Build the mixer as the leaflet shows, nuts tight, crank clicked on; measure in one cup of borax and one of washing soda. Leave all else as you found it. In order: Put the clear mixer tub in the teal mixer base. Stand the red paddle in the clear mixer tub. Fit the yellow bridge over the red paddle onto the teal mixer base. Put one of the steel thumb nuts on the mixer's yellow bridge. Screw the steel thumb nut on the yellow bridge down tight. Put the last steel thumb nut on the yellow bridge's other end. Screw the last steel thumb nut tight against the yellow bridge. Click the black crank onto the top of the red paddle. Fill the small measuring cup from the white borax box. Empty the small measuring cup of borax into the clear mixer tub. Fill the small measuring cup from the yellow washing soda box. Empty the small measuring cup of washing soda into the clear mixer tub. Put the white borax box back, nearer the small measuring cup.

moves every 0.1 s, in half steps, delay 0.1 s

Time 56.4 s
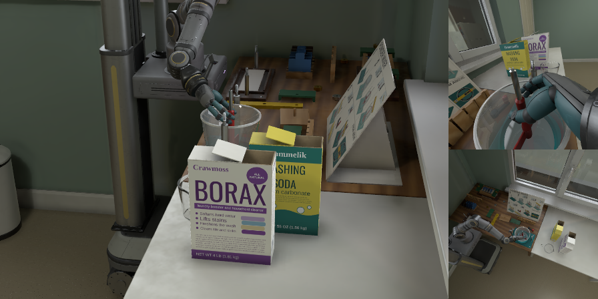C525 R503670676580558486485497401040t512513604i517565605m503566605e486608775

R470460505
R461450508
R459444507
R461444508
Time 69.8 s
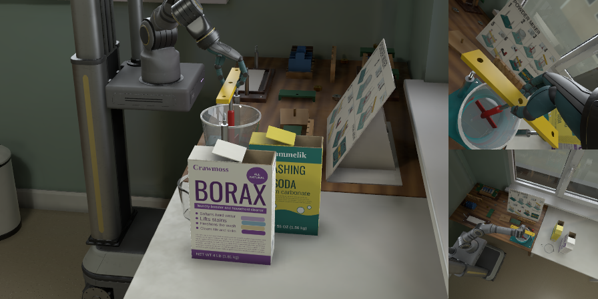C525 R502648677500600500599500486026t513521604i517560605m504560605e468605756

R502516502
R502516502
R502516500
R502514500
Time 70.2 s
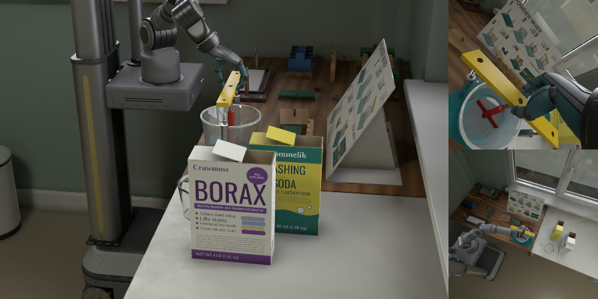C525 R502650677500600500599500486026t513521604i517560605m504560605e468605756

R500514500
R500514500
R500514500
R502516500
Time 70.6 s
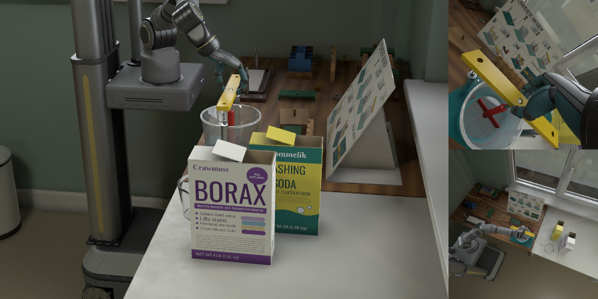C525 R502653677500600500599500486026t513521604i517560605m504560605e468605756

R502516500
R502516500
R500514500
R500514500
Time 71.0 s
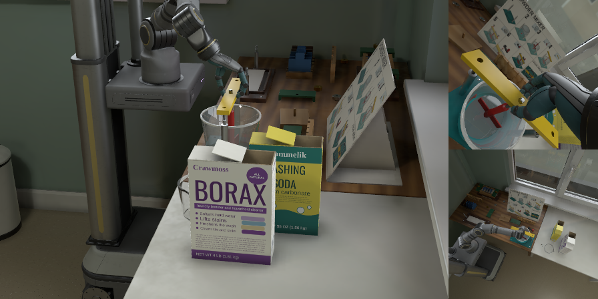C525 R502655677500600500599500486026t513521604i517560605m504560605e469605756

R500514502
R502514502
R502514502
R502514500
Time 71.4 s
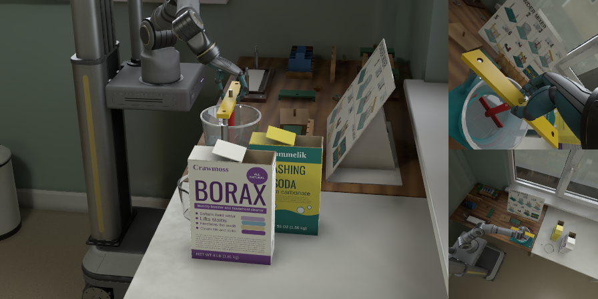C525 R502658677500600500599500486026t513521604i517560605m504560605e469605756

R500516500
R500516500
R500516500
R500514500
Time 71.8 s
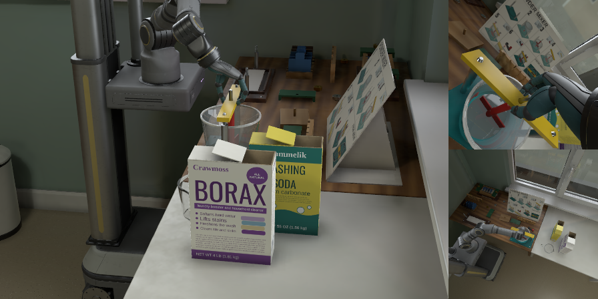C525 R502660677500600500599500486026t513521604i517560605m504560605e469606756

R502514500
R500514500
R502514500
R500510500
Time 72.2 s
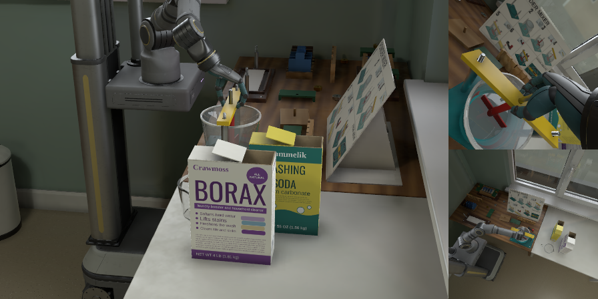C525 R502662677500600500599500486026t513521604i517560605m504560605e469606755

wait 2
Rt501519494i500487497m500492498
R502504500t500507498i500496499m500497499
Rt500499500i500501500m500501500
Rt500499500
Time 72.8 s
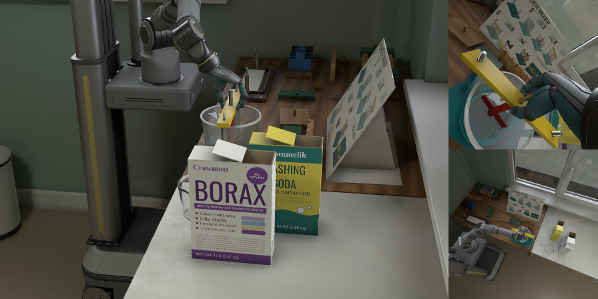C525 R502663677500600500599500486028t513520604i517560605m503560605e469606755

Rt500499500i500502500m500502500
Rt500499500i500502500m500503500
Rt500493500i500506500m500506500
Rt500492500i500507500m500506500
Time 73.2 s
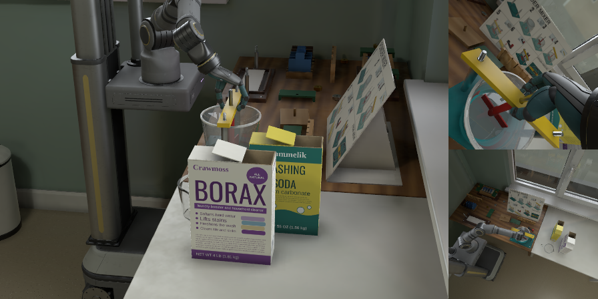C525 R502664677500600500599500486033t513518604i517563605m503563605e470606755

Ri500505500m500503500
Rt500497500i500501500
R500496500
R500480500
R500462500
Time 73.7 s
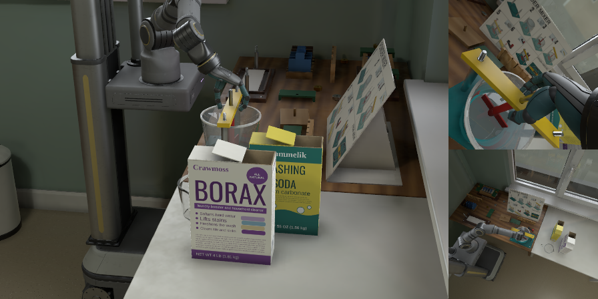C525 R502663677500600500599500486045t513511604i517568605m503568605e470606755

R500446500
R500438500
R500436502
R502440502
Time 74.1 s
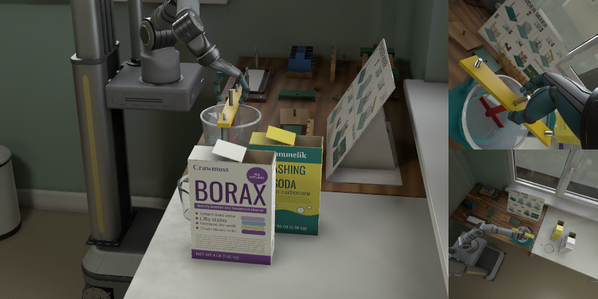C525 R502656677500600500599500486045t513511604i517568605m503568605e468605756

R502456502
hold
hold
hold
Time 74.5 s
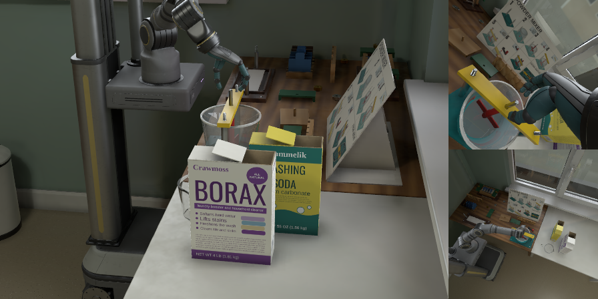C525 R502649677499600500599501486045t513511604i517568605m503568605e468604756

hold
R532510530t500502500e522484530
R561520563500502500500t500501500i500499500m500499500
R589530594t500501500
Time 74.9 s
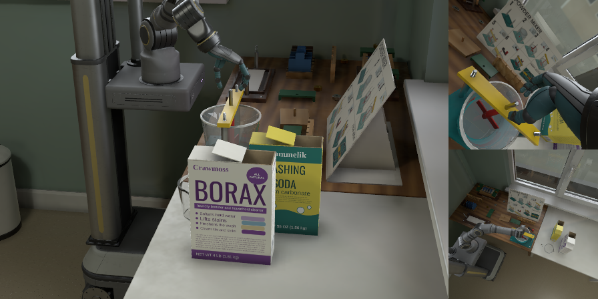C525 R505650680500600500599500486044t513512604i517568605m503567605e470603759

R597534606500504500500
R600536609
R600536609502504500500
R601536607
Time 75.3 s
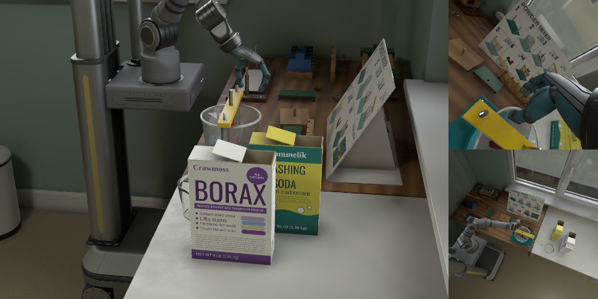C525 R520656697500600500599500484043t513512604i517567605m503567605e474595772

R601536607502504500500
R601536607
R600536609500504500500
R600536609
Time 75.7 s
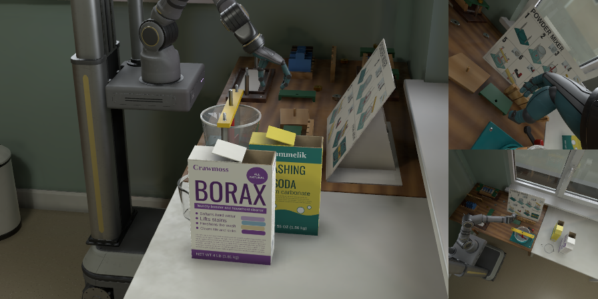C525 R536661713500600500598500482043t513512604i517567605m503567605e475592781

R600536609
R601534607500504500500e528504547
R601534607
R601536607500504500500
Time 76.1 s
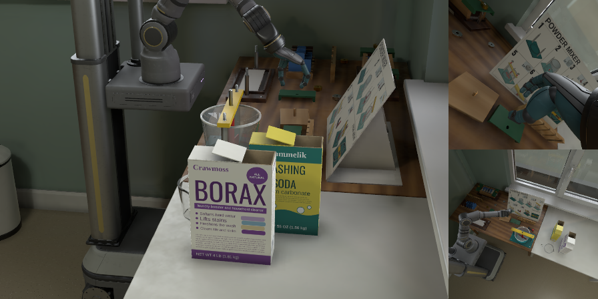C525 R551667730499600500598501480043t513512604i517567605m503567605e479592788

R601536607
R601536607500504500500
R601536607
R601536607500504498500
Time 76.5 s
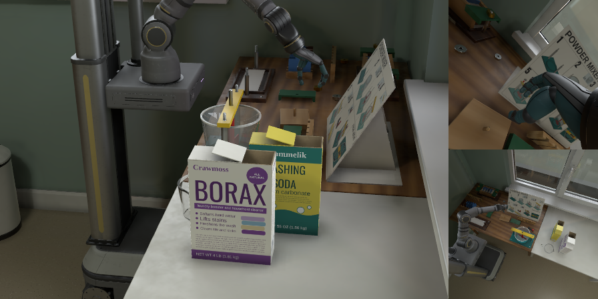C525 R567673746499600500598501478043t513512604i517567605m503567605e485596795

R599536607
R596536608500504498500
R591538613e549556563
R580544619
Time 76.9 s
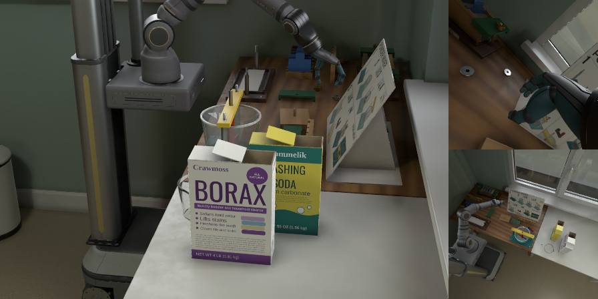C525 R582678763499600500597501476043t513512604i517567605m503567605e493603802

R564548623498502498500
R546550623498502498500
R531548616
R519538588500502500500
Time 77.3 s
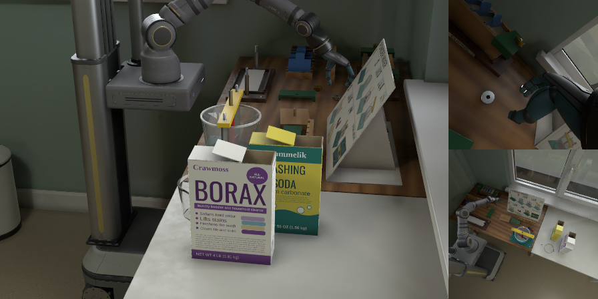C525 R591686782500600500597500475043t513512604i517567605m503567605e497610813

R509526558
R504512530
hold
hold
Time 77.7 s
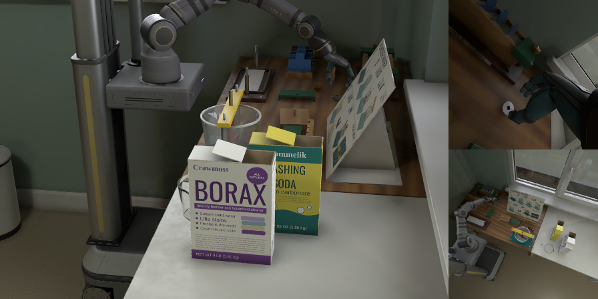C525 R592689789500600500597500474043t513512604i517567605m503567605e498612817

hold
R500500498
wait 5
R498498498
hold
hold
hold
R497528497
R493556494
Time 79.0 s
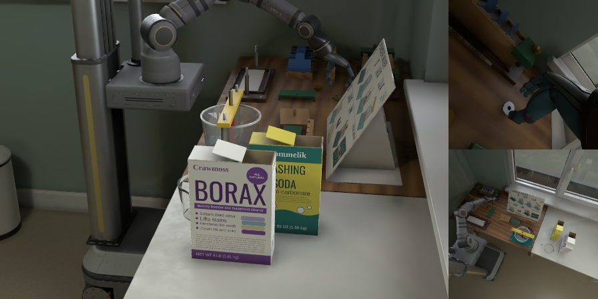C525 R592689789500600500597500475043t513512604i517567605m503567605e498613817

R493570494
R493562494
R497540495
hold
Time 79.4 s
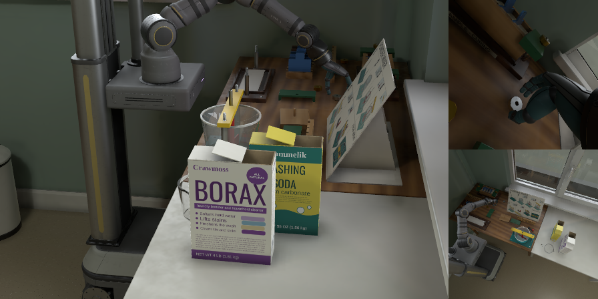C525 R591699789500600500597500475043t513512604i517567605m503567605e500615815

hold
hold
hold
Rt500503500i500498500m500497500
Rt500505500i500496500m500495500
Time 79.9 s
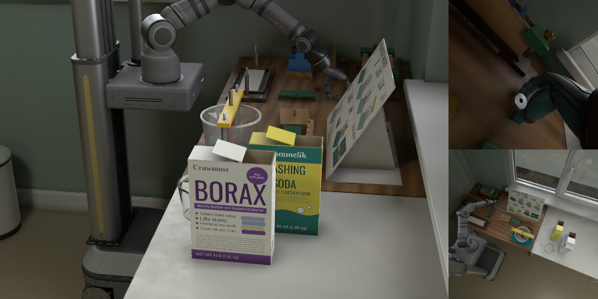C525 R591700788500600500597500474042t513512604i517567605m503566605e500616815

Ri500496500
Rt500504500i500496500m500495500
Rt500504500i500496500m500495500
Rt500504500i501496500m500495500
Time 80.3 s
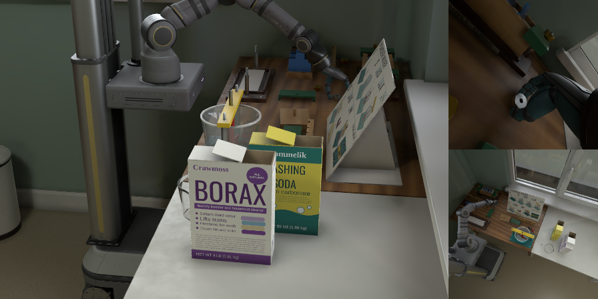C525 R591700788500600500597500475031t513517604i517562605m504560605e500616815

Rt500504500i501496500m500495500
Rt500504500i500496500m500495500
Rt500501500m500495500
Rt500499500i500496500m500501500
